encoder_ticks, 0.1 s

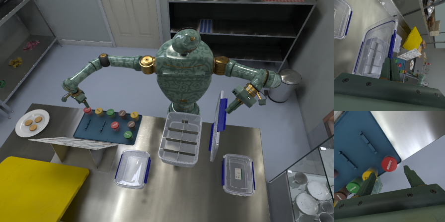R joints 92 102 -82 73 127 -111 -145, 284 -715 126, 0 0 -100, -45 -89 0, 75. L joints 111 60 -59 98 -95 96 25, 509 232 426, 41 -65 -64, -6 -72 69, 2. Torso joints 291. Base. Camera 1062 34 1204, -57 -10 -82, -9 99 -7
3095,3204,1111,2880,3496,787,393,75,3310,2731,1378,3161,972,3141,2328,2,291,0,0,2048

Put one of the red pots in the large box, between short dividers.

3077,3198,1053,2877,3472,889,343,73,3309,2732,1379,3161,974,3140,2329,0,291,0,0,2048
